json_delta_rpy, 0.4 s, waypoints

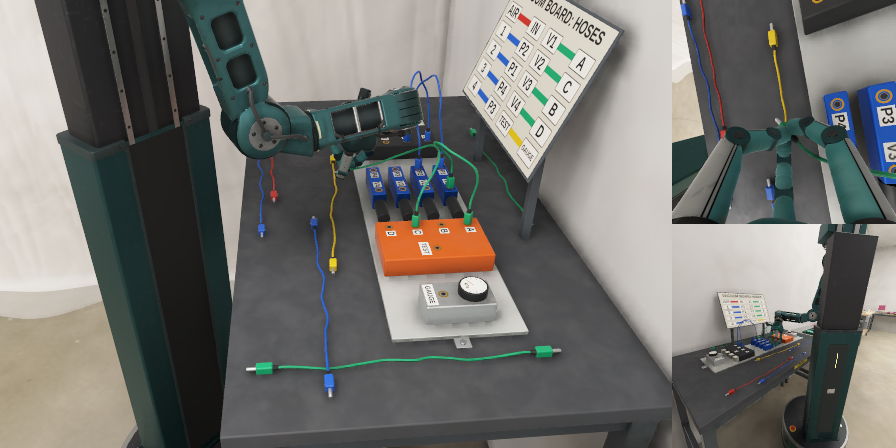R 55 342 69, -42 17 -89, 91 6 -41, 1, tips 0 0 145, 11 6 151, -12 7 151. Base. Camera 765 -517 647, -54 64 -54, 76 65 0

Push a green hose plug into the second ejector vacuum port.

{"arm": {"position": {"x": 96.4, "y": 28.1, "z": 39.0}, "rotation": {"roll": 8.4, "pitch": -34.5, "yaw": 3.9}, "grip": 0.21, "thumb": {"thumb_x": 0.0, "thumb_y": 10.5, "thumb_z": -7.0}, "index": {"index_x": -39.0, "index_y": -19.5, "index_z": -36.0}, "middle": {"middle_x": 39.0, "middle_y": -20.0, "middle_z": -36.0}}, "base": {"forward": -0.1, "left": 0.0, "turn_left": 0.0}}
